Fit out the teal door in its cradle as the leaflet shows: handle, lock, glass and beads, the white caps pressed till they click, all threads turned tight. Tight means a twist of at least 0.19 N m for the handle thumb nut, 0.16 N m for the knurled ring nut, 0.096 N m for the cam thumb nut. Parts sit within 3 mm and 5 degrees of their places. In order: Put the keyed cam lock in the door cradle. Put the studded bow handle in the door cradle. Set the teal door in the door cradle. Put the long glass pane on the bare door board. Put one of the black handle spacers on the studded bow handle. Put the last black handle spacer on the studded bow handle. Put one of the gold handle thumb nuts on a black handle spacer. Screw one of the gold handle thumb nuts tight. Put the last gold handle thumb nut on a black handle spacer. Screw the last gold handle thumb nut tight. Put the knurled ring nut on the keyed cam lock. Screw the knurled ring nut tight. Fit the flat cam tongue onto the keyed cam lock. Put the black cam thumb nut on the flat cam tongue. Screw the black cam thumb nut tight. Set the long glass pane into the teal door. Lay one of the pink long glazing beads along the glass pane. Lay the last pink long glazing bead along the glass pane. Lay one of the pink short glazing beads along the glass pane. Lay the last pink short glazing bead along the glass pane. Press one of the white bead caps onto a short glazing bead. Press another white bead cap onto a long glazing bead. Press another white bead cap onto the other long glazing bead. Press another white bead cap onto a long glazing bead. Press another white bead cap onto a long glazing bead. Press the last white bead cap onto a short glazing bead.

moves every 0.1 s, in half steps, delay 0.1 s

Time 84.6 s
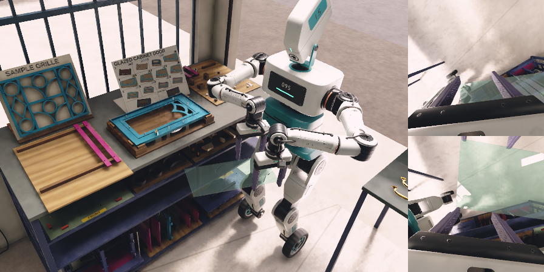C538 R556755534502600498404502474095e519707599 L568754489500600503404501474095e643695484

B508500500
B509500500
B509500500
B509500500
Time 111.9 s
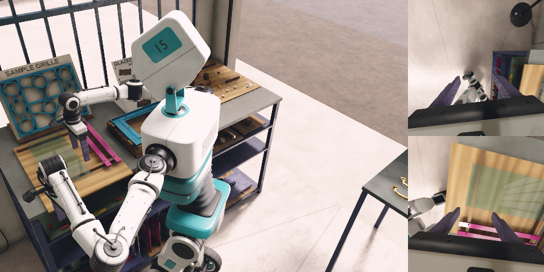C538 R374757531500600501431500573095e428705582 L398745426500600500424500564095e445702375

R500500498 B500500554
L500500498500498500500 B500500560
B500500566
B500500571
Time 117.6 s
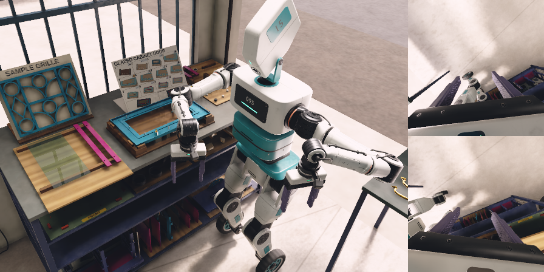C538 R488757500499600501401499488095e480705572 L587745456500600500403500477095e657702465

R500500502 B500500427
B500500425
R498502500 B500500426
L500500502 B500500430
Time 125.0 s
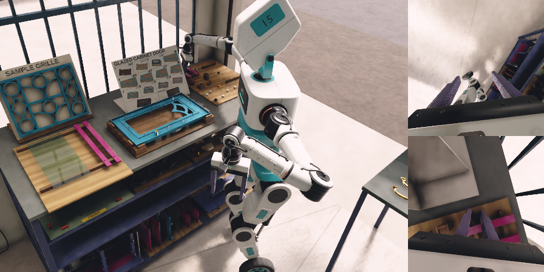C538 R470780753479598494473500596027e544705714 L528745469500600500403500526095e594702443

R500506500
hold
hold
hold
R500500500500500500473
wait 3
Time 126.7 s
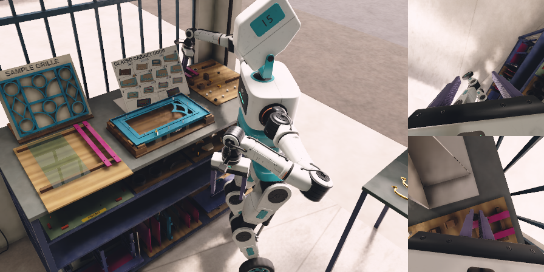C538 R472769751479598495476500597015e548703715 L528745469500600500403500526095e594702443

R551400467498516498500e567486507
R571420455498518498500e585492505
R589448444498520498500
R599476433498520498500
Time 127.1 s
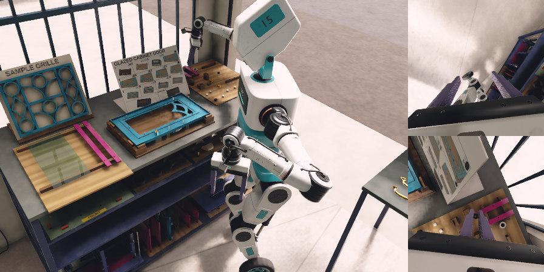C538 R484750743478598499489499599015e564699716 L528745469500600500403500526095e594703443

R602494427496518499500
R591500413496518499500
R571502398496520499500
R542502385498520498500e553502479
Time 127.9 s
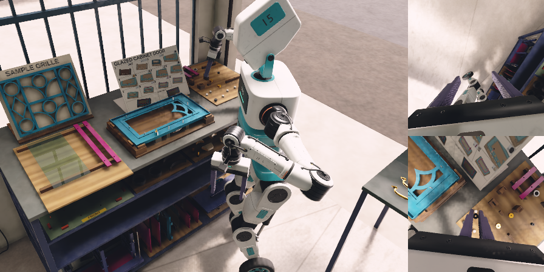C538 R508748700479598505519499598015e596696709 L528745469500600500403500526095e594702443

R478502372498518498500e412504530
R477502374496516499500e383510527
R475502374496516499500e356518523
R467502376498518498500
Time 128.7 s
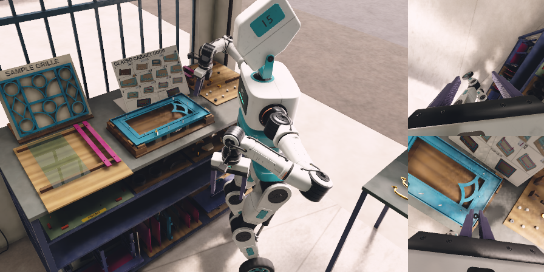C538 R494748648481598510545500589015e536702711 L528745469500600500403500526095e594703443

R422500397498518500500e381464414 Le500498498
R417500402498516502500e408444416
R416502407498518502500e421456412
R417512411498518502500e431482410
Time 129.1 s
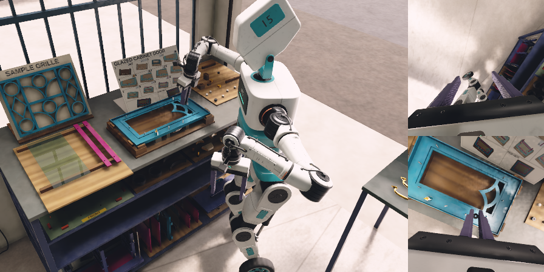C538 R477748626483598513557499582014e508697692 L528745469500600500403500526095e594702443

R420528414498518502500e442500412
R433550430498516502500
R451564449496514503500
R471560469496508503500
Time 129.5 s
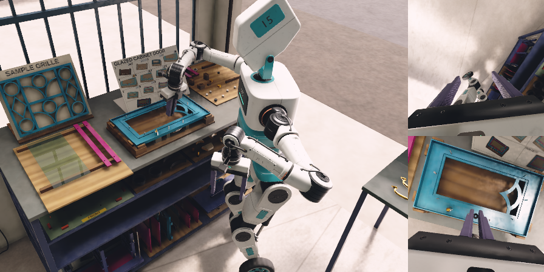C538 R462756609485598516568498573014e495695672 L528745469500600500403500526095e593703443

R485546485
R493526495
hold
hold
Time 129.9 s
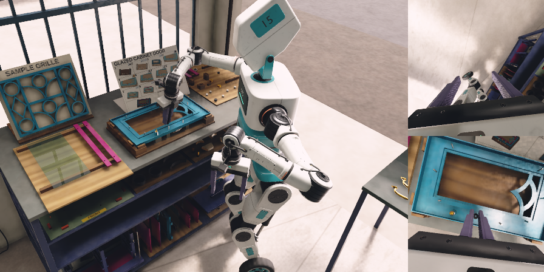C538 R459764606485598515570500572014e492700667 L528745469500600500403500526095e593703443

R500500500500502500500
R500500500
R500500500500500500500
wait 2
R502500500
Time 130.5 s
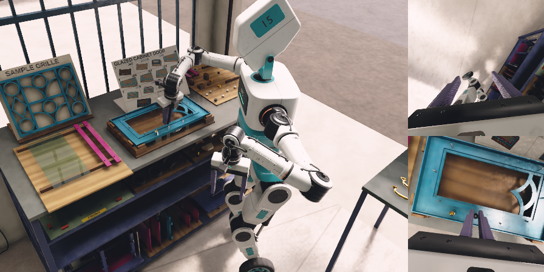C538 R459764606484598515570500571014e492700667 L528745469500600500403500526095e593703443

R504500497
R505500495
R507502493
R507504493
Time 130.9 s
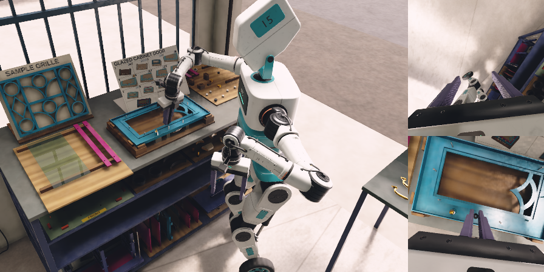C538 R460764605484598515570500571014e492700667 L528745469500600500403500526095e593703443

R505504493
R503504495
R502504498
R500506500
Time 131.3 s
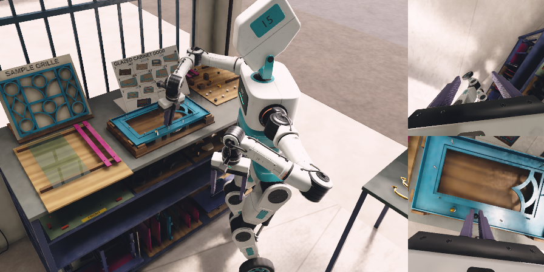C538 R461765604484598515570500571014e492701666 L528745469500600500403500526095e593703443

R500510500
R500510500
R500510500
R500510500
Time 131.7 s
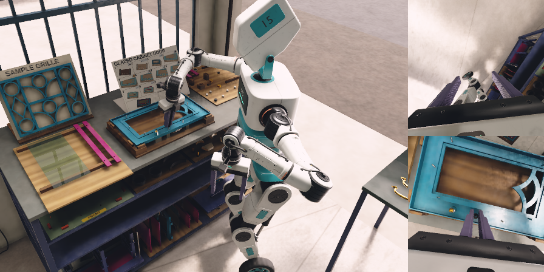C538 R461767604485598515570500571014e492702666 L528745469500600500403500526095e593703443

R500510500
R500510500
R500510500
R500510500
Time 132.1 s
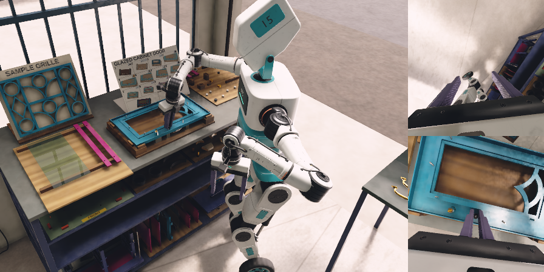C538 R461769604485598515570500571014e492703666 L528745469500600500403500526095e593703443

R500510500
R500508500
hold
hold
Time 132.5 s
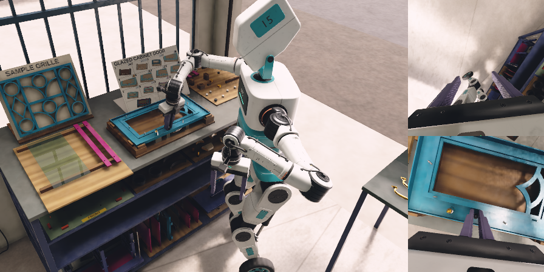C538 R461771604484598515570500571014e492704666 L528745469500600500403500526095e593703443

hold
R500500500500500500514
hold
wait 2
R503488504
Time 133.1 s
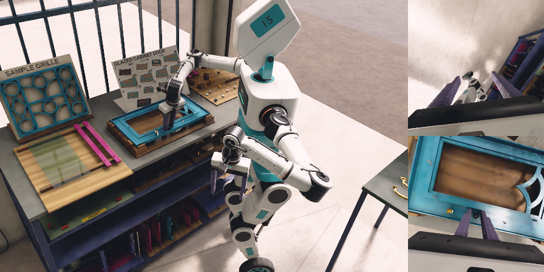C538 R461771604484598515570500571028e492704666 L528745469500600500403500526095e593703443

R504464509
R509446527500502498500
R520442551497504496500e522470549
R532456577497504496503e540476576 Le502496500
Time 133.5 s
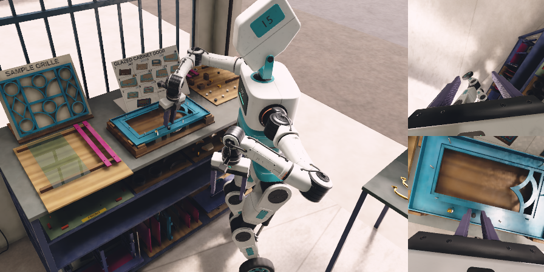C538 R462764607485598515571500571028e493701669 L528745469500600500403500526095e593703443

R540480598498504498500e558488596
R545496611497504496500
R545498613497506496500
R547502613499506496500
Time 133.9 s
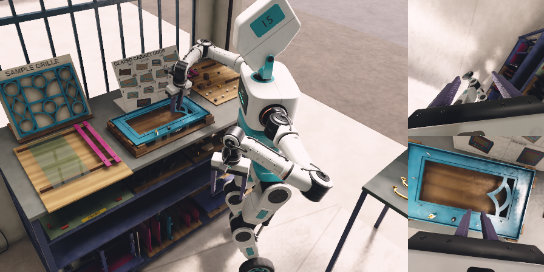C538 R470758627487598512573501569028e505698689 L528745469500600500403500526095e594702443

R547502613499504496500
R545500613497504496500
R545500613497504496500
R547502613499506496500
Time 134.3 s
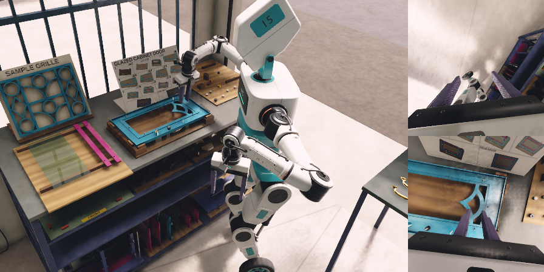C538 R480758652489599510575502566031e528700707 L528745469500600500403500526095e594702443

R545500611499506496500
R545500611499504496500
R545500613499504496500
R545500613497506496500
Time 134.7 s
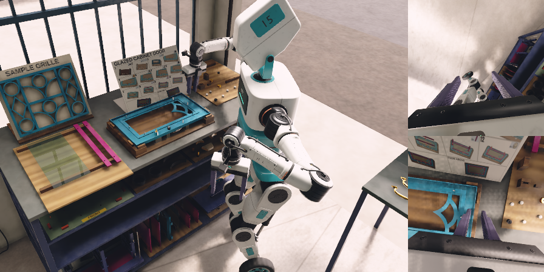C538 R490758676491599509577501564031e555701716 L528745469500600500403500526095e594702443

R545500611e591506498
R545500611500504498500e580508494
R545500613499506496500e567506491
R545500613499506496500e556504487
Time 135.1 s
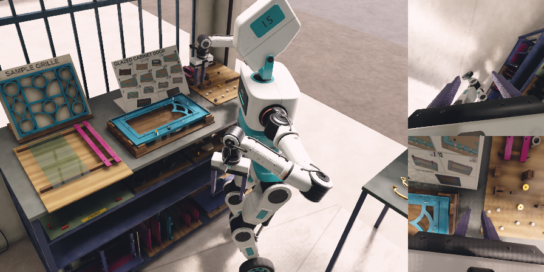C538 R500758701493600507579501561031e576702715 L528745469500600500403500526095e594703443

R545502611499504496500e543504489
R545500611498504498500e533500491
R543500614498504498500e521500494
R543500614500504498500e510496498
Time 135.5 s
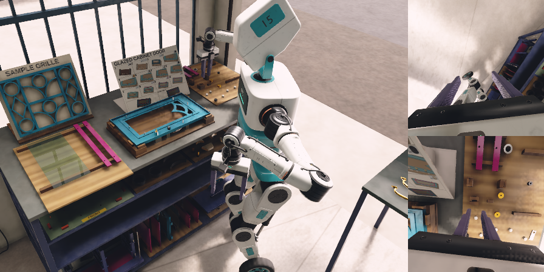C538 R509758726496600504582501558031e586702713 L528745469500600500403500526095e594702443

R545500613501506496500e498498500
R545500613499506496500
R543502612500504498500
R540516608500504498500
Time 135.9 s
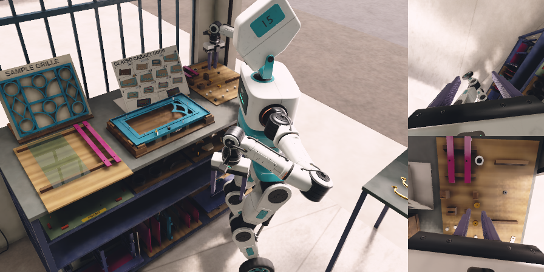C538 R519758750498600502584501555031e586702713 L528745469500600500403500526095e594702443

R539538602500504498500
R532558587501504496500
R524568569501504496500
R515562546
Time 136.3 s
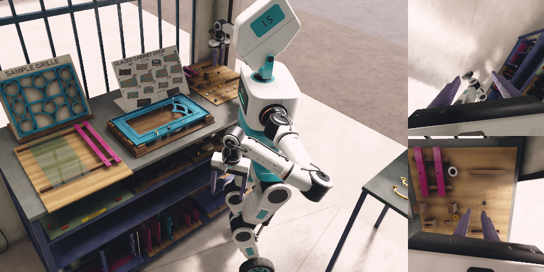C538 R528766772499600500585501552031e578701715 L528745469500600500403500526095e594702443

R507550525502502500500
R500532512
hold
R496502501
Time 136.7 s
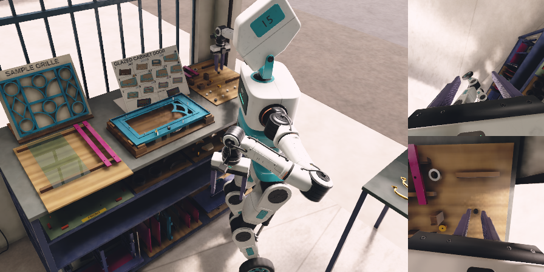C538 R531777779500600499586500551031e571703716 L528745469500600500403500526095e594702443

hold
hold
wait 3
R498500498
hold
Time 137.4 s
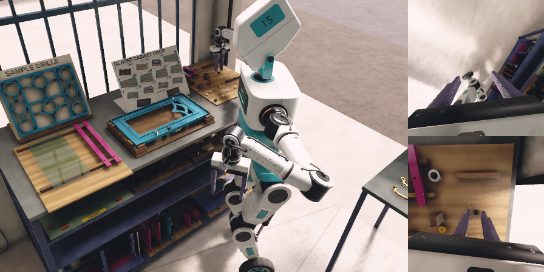C538 R531777779500600500586500551031e571703716 L528745469500600500403500526095e594702443

hold
hold
R502512498
R503522495
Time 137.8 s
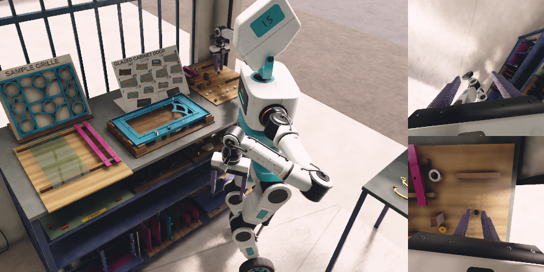C538 R530777779500600500586500551031e571703716 L528745469500600500403500526095e594702443

R504522497
R500518500
hold
hold
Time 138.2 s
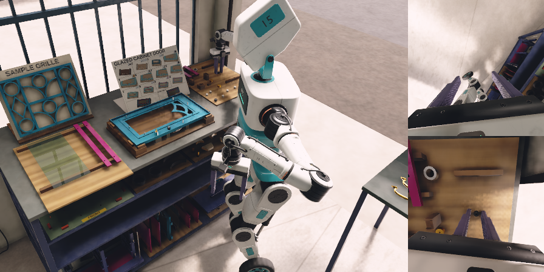C538 R531782778500600500586500551031e571703716 L528745469500600500403500526095e594702443

hold
R502500500500500500469
hold
hold
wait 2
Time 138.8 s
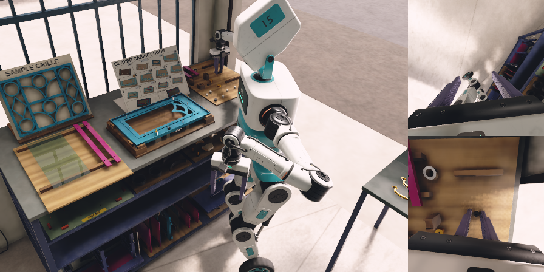C538 R531782778500600500586500551016e571703716 L528745469500600500403500526095e594702443

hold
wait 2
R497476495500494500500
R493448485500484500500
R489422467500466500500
